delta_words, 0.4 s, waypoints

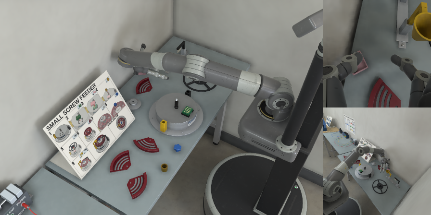R -69 1358 1553, 36 73 58, 88 -6 -47, 60, tips 0 -43 176, 30 125 157, 0 40 178, -30 125 157. Base. Camera 1415, 0 74 68, 100 0 0

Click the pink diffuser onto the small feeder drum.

R down 20 tipaway 0 close 1t500500500i500500500m500500500r500500500 B500500500
